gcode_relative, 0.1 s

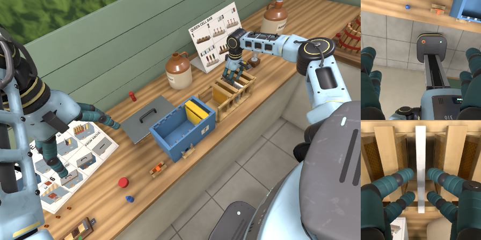R 506 -528 1001, 0 0 -100, 16 99 0, 17, tips 19 -17 130, 19 16 129, -19 16 129, -19 -16 129. L 477 160 1379, 0 0 -100, 0 -100 0, 112, tips 19 66 131, 19 -66 131, -19 -66 131, -19 66 131. Base. Camera 178 133 1673, 46 -36 -81, -75 -64 -15

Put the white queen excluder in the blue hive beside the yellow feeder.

T1 G91 G1 X0.3 Y0.4 Z-3.4 A0.0 B0.0 C0.0 S5.3
T1 M100 (thumb) 0.0 -1.1 0.6
T1 M100 (index) 0.0 1.2 0.5
T1 M100 (middle) 0.0 1.6 0.5
T1 M100 (ring) 0.0 -1.6 0.5
